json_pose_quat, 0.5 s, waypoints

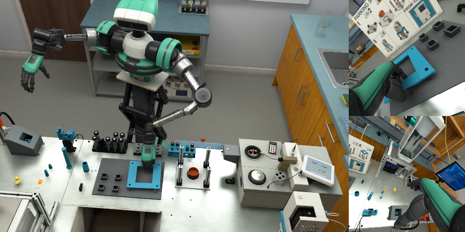R 574 -207 503, 0 0 -100, 100 0 0, 96, tips 15 -12 123, 21 106 124, 4 106 125, -13 107 122, -28 104 102. L 464 288 31, 1 1 -100, -92 -40 -1, 8, tips 15 -29 123, 16 -60 125, 6 -44 70, -9 -40 61, -21 -39 55. Base. Camera 1394 839 1468, -66 -28 -70, -43 90 4
{"right": {"position": [0.574, -0.207, 0.503], "rotation": [0.001, -0.707, -0.707, 0.000], "gripper": 0.096, "thumb": [0.015, -0.012, 0.123], "index": [0.021, 0.106, 0.124], "middle": [0.004, 0.106, 0.125], "ring": [-0.013, 0.107, 0.122], "little": [-0.028, 0.104, 0.102]}, "left": {"position": [0.464, 0.288, 0.031], "rotation": [0.006, -0.836, 0.549, -0.001], "gripper": 0.008, "thumb": [0.015, -0.029, 0.123], "index": [0.016, -0.060, 0.125], "middle": [0.006, -0.044, 0.070], "ring": [-0.009, -0.040, 0.061], "little": [-0.021, -0.039, 0.055]}, "base": [0.000, 0.000, 0.000]}

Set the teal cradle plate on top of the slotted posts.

{"right": {"rotation": [0.000, -0.707, -0.707, 0.000]}, "left": {"position": [0.456, 0.296, 0.108], "rotation": [0.005, -0.836, 0.549, 0.003], "gripper": 0.001, "thumb": [0.016, -0.045, 0.118], "index": [0.018, -0.043, 0.118], "middle": [0.006, -0.044, 0.064], "ring": [-0.010, -0.041, 0.057], "little": [-0.021, -0.040, 0.051]}}
